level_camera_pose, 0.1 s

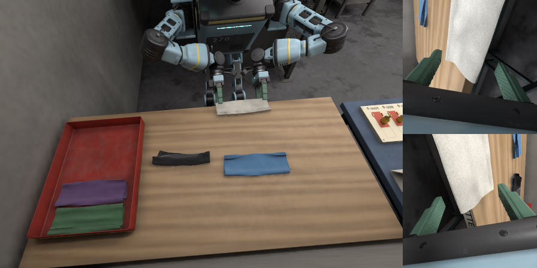R 60 738 611, 8 53 -84, 4 -85 -53, 84. L 269 740 629, 6 53 -85, -4 85 52, 84. Base. Camera 1597, -3 86 51, 100 4 0
R515685403508553416504415447084 L567685407506553415496585552084 B500500500

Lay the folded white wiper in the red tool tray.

R515685403508553416504415447045 L567685407506553415496585553047
